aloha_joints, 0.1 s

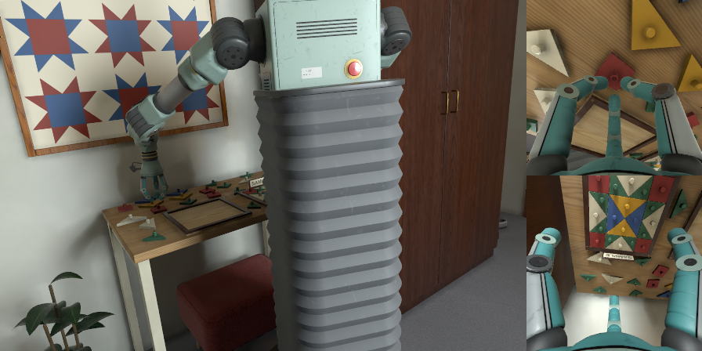R joints 55 -3 -48 78 153 157 77, 521 26 234, 0 0 -100, 0 100 0, 142, tips 0 -82 147, 71 41 147, -71 41 147. L joints 41 49 -45 54 -143 90 -31, 489 529 61, 0 0 -100, 100 0 0, 21, tips 0 19 147, 16 -9 147, -16 -9 147. Torso joints 498. Base. Camera -905 319 462, 95 -15 -26, -18 -98 -9
[0.709, 0.862, -0.792, 0.945, -2.495, 1.564, -0.533, 0.15, 0.000, 0.019, 0.147, 0.016, -0.009, 0.147, -0.016, -0.009, 0.147, 0.962, -0.049, -0.832, 1.359, 2.673, 2.737, 1.342, 1.00, 0.000, -0.082, 0.147, 0.071, 0.041, 0.147, -0.071, 0.041, 0.147, 0.498, 0.000, 0.000, 0.000]

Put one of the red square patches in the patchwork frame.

[0.704, 0.811, -0.786, 0.844, -2.487, 1.501, -0.560, 0.15, 0.000, 0.019, 0.147, 0.017, -0.009, 0.147, -0.017, -0.009, 0.147, 0.963, -0.049, -0.832, 1.358, 2.673, 2.736, 1.342, 1.00, 0.000, -0.082, 0.147, 0.071, 0.041, 0.147, -0.071, 0.041, 0.147, 0.498, 0.000, 0.000, 0.000]
